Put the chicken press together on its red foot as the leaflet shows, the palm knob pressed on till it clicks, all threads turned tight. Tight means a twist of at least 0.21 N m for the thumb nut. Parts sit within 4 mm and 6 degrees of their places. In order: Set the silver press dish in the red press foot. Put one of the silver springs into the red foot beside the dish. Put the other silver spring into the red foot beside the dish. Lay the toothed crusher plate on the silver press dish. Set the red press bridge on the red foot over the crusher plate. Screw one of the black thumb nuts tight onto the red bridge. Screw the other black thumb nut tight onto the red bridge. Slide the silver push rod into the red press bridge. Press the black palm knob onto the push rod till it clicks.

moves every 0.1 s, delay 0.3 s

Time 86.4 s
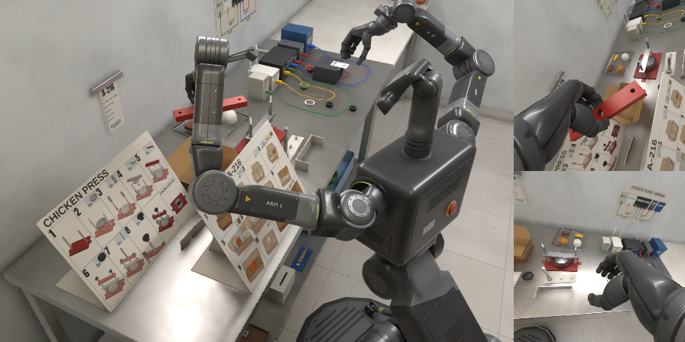C541 R583676597472593475434500575046t515516624i521577625m504577626r487578622l473580609e677676576 L475664505500600500538500407028t516476624i521433625m504433626r488434622l472436609e480670427

L537508551501479501500
L535511551501480500500e523478549
L532514552500481500500e527480549
L528517552500483500500e529486550
L524521553501486500500t498472491r501506498e529496553
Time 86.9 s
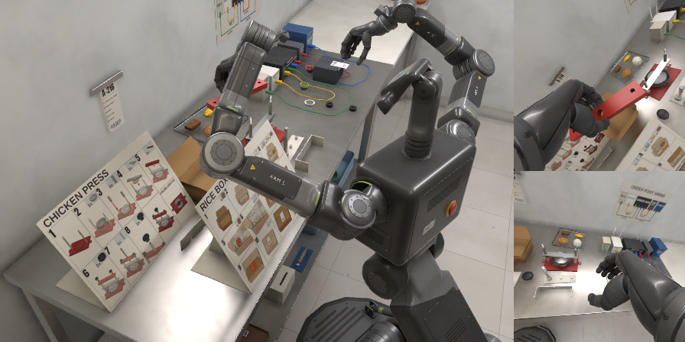C541 R583676597472593475434500575046t515516624i521577625m504577626r487578622l473580609e677676576 L492668530500600500567500425028t516476624i521433625m504433626r488434622l472436609e485662449

L519526553501489500500e528504550
L514530552501491500500e527510546
L509533551501493500500e527514544
L505535549e526518541
R500499498 L501537548501498500500e527521539
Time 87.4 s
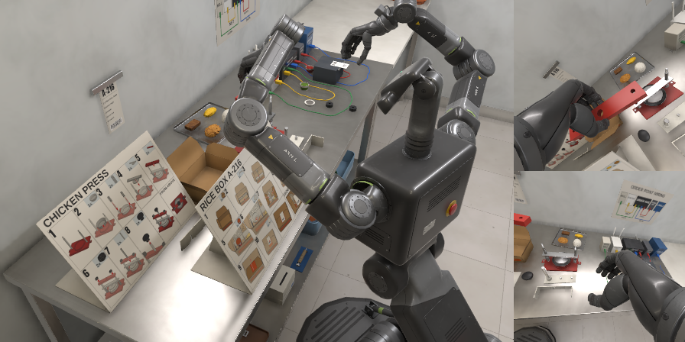C541 R583676597472593475434500575046t515516624i521577625m504577626r487578622l473580609e677676576 L505678556500600500584500445028t515476624i521433625m504433626r488434622l472436609e498657473

L500539548500498501500e533524540
L499539547e537525537
L500539544501499501500e539529537
L499537532501499500500
L499535518
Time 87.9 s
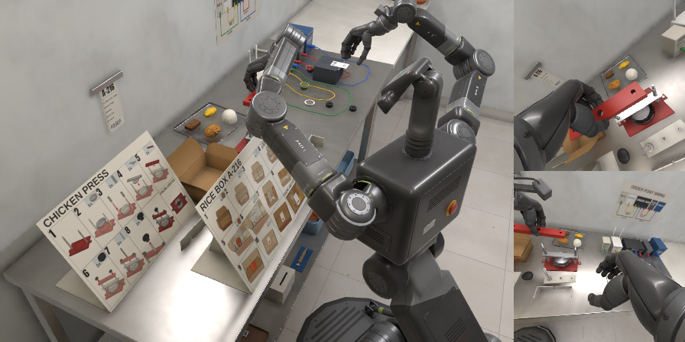C541 R583677597472593475434500575046t515516624i521577625m504577626r487578622l473580609e677675576 L507698582500600499588500452028t515476624i521433625m504433626r488433622l472436609e515668496

L498524506
L498515500
L499505498
hold
Lt500472491i500515496r500506498
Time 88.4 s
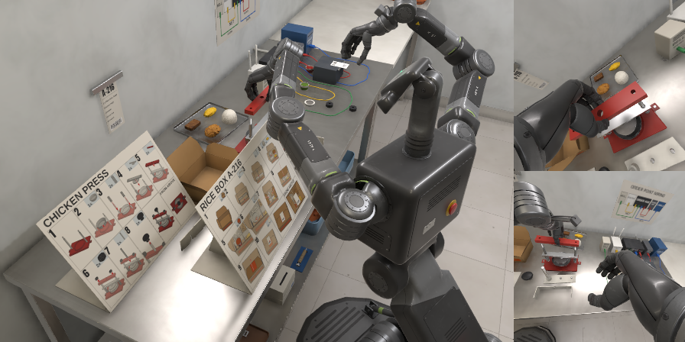C541 R583676597472593475434500575046t515516624i521577625m504577626r487578622l473580609e677675576 L507713594500600499588500453028t515476624i521433625m504433626r488433622l472436609e523677504

hold
L500498498
hold
hold
L500498496
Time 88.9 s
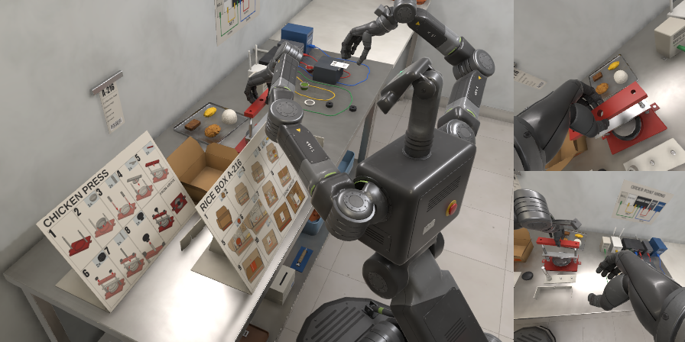C541 R583676597472593475434500575046t515516624i521577625m504577626r487578622l473580609e677675576 L507715594500600500588500453028t515476624i521433626m504433626r488433622l472436609e522678504

L500497495
hold
hold
hold
L500499498
L499501498501499501500
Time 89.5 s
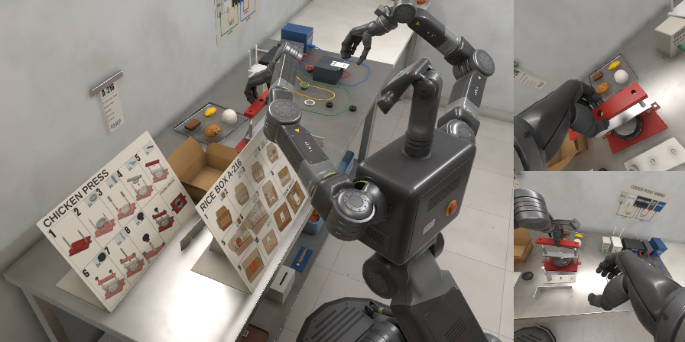C541 R583676597472593475434500575046t515516624i521577625m504577626r487578622l473580609e677675576 L507715594500600500588500453028t515476624i521433626m504433626r488433622l472436609e521678503

L499503497
L499504497502499501500t501471491i499515495
L499504497
L500505498
L500505498
L500505498
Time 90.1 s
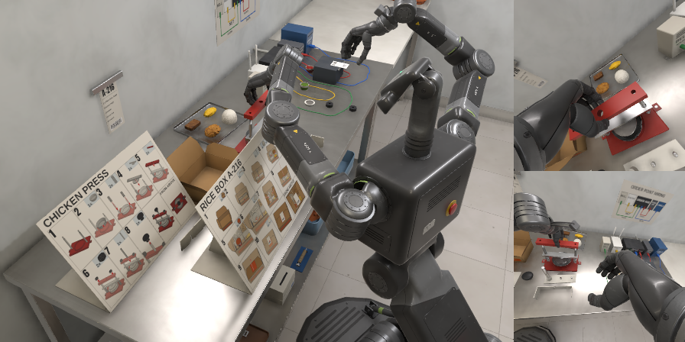C541 R583676597472593475434500575046t515516624i521577625m504577626r487578622l473580609e677675576 L507716594499600501589502454028t515476624i521433626m504433626r488433622l472436609e519679502

L500504498
L500504498
L500505498
L500505498
L500505498
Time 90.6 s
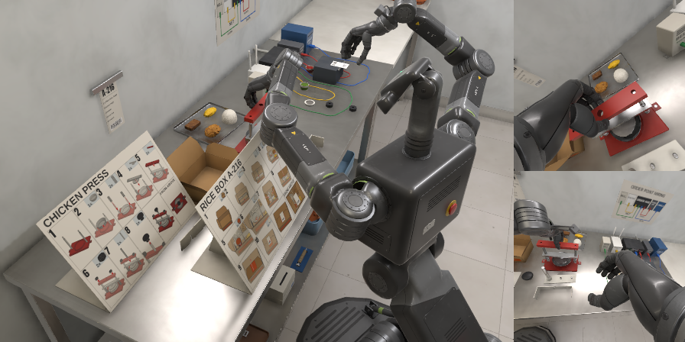C541 R583676597472593475434500575046t515516624i521577625m504577626r487578622l473580609e677675576 L507720594499600502589502454028t515477624i521433626m504433625r488434622l472436609e518681502

L500504498
L500504498
L500503498
hold
L500499498
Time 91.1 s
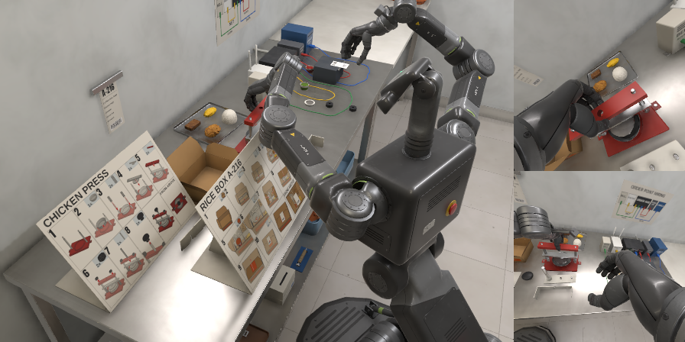C541 R583676597472593475434500575046t515516624i521577625m504577626r487578622l473580609e677675576 L507723594499600502589502454028t515477624i521433626m504433625r488434622l472436609e517682502

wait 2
Lt500482496i499509498m500505499r500503499
Lt500497500i500502500m500501500r500501500
Lt500501500i500499500m500499500r500499500l500499500
L500500498t500501500i500499500m500498500r500498500l500498500
Lt500501500i500498500m500498500r500498500l500497500
Lt500502500i500498500m500497500r500497500l500497500
Lt500506499i500492499m500493499r500492500l500490500
Lt500508499i500490499m500490499r500489500l500485500
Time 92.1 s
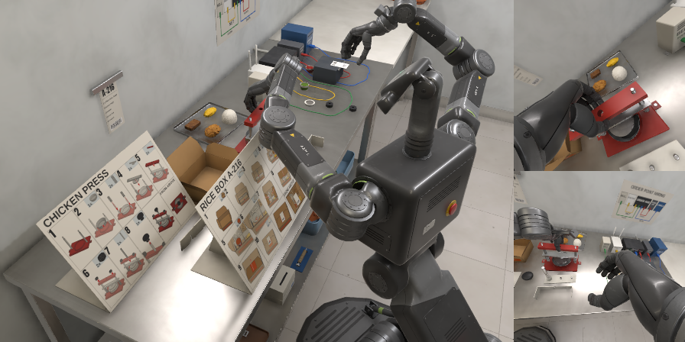C541 R583676597472593475434500575046t515516624i521577625m504577626r487578622l473580609e677675576 L507724593499600502589502454032t516479625i521432626m504432626r488432622l472435609e517683502

Lt500506500i500492500
Lt500502500m500496500
hold
Ri500502500m500499499
Rt500494501i499509502m500490495r500494498l500499500
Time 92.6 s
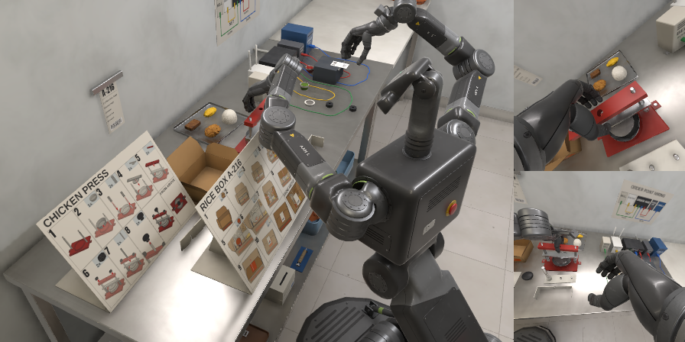C541 R583676597472593475434500575046t515516624i521577625m504577626r487578622l473580609e677675576 L507724593499600502589502454050t515486624i521422625m504421625r488421622l472420609e517683502

Rt500483501i497518501m501477480r501477488l502484497
Rt500476499i495520499m502470462r502466468l506465482
Rt500479498i496519497m502478458r502471454l506462461
Rm501491471r501485462l503478455
Rt500495499r501497480
Rm500500496l500501488
